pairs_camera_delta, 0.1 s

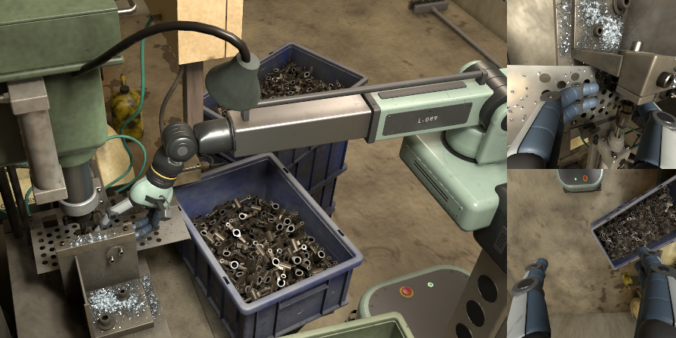R 387 -572 1718, -6 74 67, -93 20 -31, 126, tips 0 -75 146, 12 74 147, -12 74 147. L -260 135 1301, -48 77 42, -77 -14 -62, 53, tips 0 72 144, 12 2 139, -12 2 139. Camera 1078, 5 -75 -66

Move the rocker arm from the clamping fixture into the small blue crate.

R: position x=+0 y=+0 z=+0 rotation rx=+0.0 ry=+0.0 rz=+0.0 | L: position x=+8 y=-1 z=+2 rotation rx=+0.1 ry=+0.0 rz=-0.2 grip=-3 thumb thumb_x=+0 thumb_y=-3 thumb_z=+1 index index_x=+0 index_y=+0 index_z=+0 middle middle_x=+0 middle_y=+0 middle_z=+0
